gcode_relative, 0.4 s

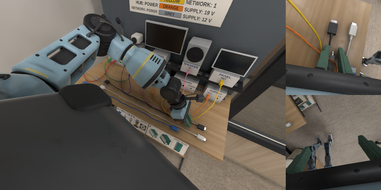R 433 -276 306, 0 0 -100, 0 -100 0, 110. L 498 74 21, 17 -55 -82, -96 -29 0, 19. Base. Head 44 50. Camera 174 54 512, 46 45 -77, 70 -71 0

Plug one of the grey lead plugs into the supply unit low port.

T2 G91 G1 X-5.7 Y19.1 Z-0.8 A0.0 B0.0 C0.0 S19.0
